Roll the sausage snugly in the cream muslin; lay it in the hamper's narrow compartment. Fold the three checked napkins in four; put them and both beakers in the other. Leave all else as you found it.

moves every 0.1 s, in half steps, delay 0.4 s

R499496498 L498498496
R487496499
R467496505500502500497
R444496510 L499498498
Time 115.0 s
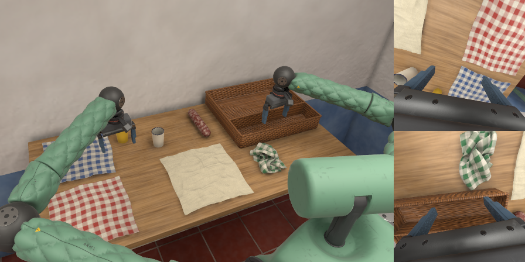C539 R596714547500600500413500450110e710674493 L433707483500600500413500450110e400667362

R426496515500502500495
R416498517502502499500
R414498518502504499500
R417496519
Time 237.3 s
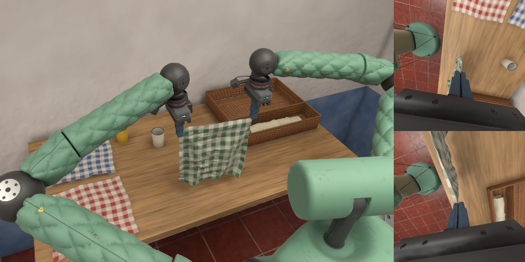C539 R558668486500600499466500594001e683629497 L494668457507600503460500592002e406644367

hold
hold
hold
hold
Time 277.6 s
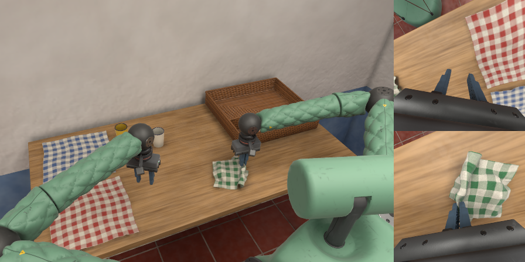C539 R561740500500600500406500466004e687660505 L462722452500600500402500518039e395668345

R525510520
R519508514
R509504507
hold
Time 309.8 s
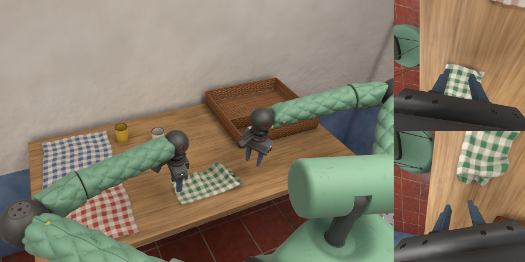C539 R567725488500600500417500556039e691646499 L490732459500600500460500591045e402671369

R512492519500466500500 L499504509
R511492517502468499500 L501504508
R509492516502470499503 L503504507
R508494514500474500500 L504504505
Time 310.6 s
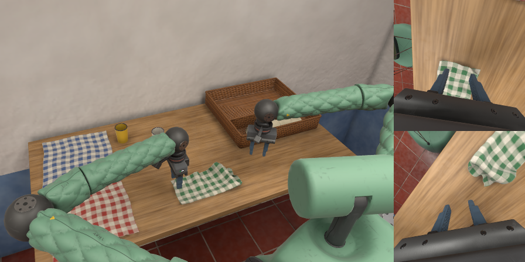C539 R572722497500600500400500509045e697649497 L490734464500600500460500592048e404672373

hold
hold
hold
R498498496
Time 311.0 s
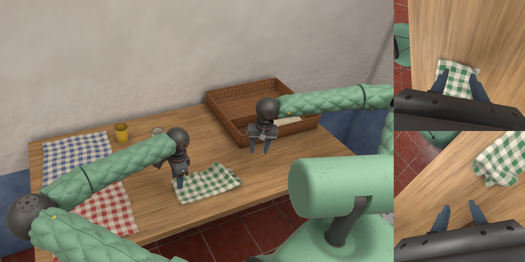C539 R573722499500600500400500500045e698648496 L491734465500600500460500592048e404672374

hold
R498496496
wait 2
L501506497
L502516499
L500528500
L500532500
L502534499
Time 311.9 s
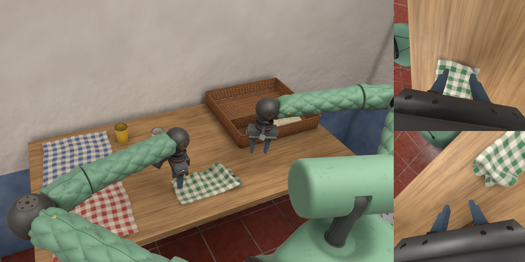C539 R573722499500600500400500500045e698648496 L491735465500600500460500592048e404672374

L503536501
L501532502
L500528500500500500497e504514509
L502522499
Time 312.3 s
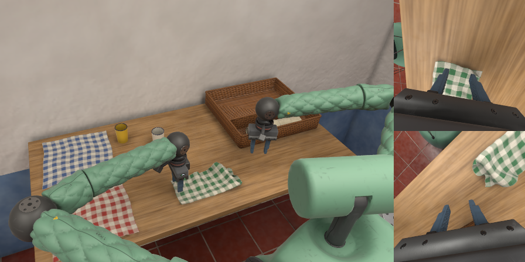C539 R573722499500600500400500500045e698648496 L491742465500600500460500592048e404676375

L502514499502500499497
L501506497
hold
L499502498
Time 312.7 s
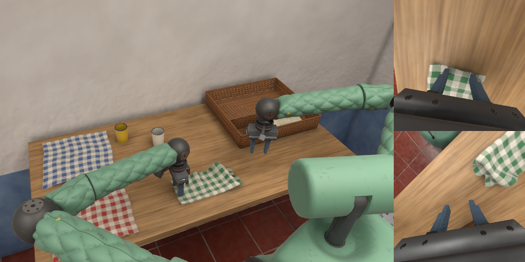C539 R573722499500600500400500500045e698648496 L491749466500600499460501592047e404679376

hold
hold
hold
L499502498500500500493
hold
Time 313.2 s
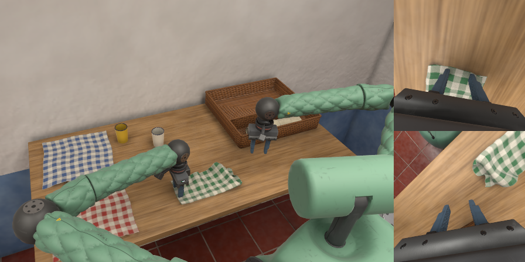C539 R573722499500600500400500500045e698648497 L492749466500600500460500591045e404680376

L499500498
hold
L498500496500500500492
hold
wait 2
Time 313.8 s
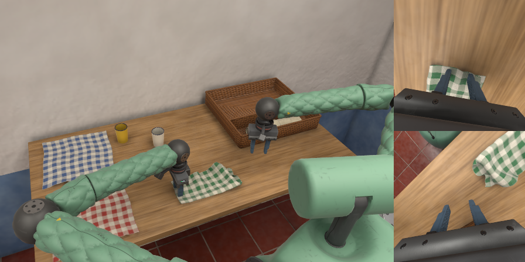C539 R573722499500600500400500500045e698648497 L492749466500600500460500591038e404680376

L499500498500500500492
hold
hold
hold
L500500496500500500492
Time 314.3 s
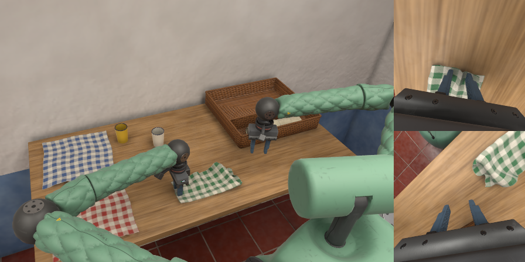C539 R573722499500600500400500500045e698648497 L491749466500600500460500591023e404680376

hold
hold
L499500498
L499500498500500500494
hold
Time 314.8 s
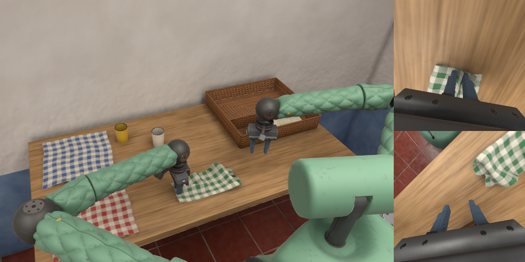C539 R573722499500600500400500500045e698648497 L492749466500600500460500591015e404680376

hold
hold
L498500496500500500495
hold
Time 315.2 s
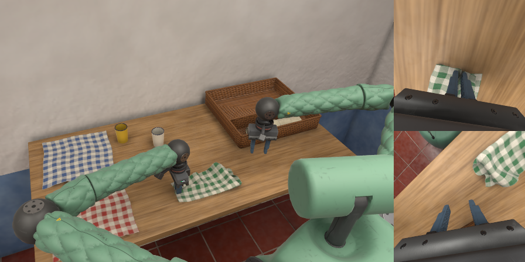C539 R573722499500600500400500500045e698648497 L492749466500600500460500591008e404680376

hold
L501500497
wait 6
L503490497
L506476500499500503500
L512462504500500504490
L519454505498500505500
